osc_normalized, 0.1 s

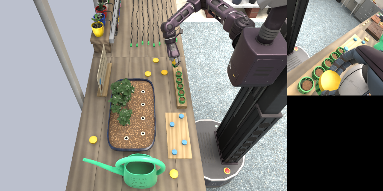R 340 -239 158, -14 -4 -99, -22 98 0, 35, tips 13 15 105, 20 62 105, 6 63 106, -8 35 47, -18 35 43. Base. Camera 533 683 1060, 0 -60 -80, -100 1 -1

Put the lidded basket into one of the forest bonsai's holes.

[0.057, 0.060, 0.023, -0.001, 0.005, -0.173, 0.50, 0.000, 0.000, 0.000, 0.000, 0.000, 0.000, 0.000, 0.000, 0.000, 0.000, 0.000, 0.000, 0.000, 0.000, 0.000, 0.000, 0.000, 0.000]
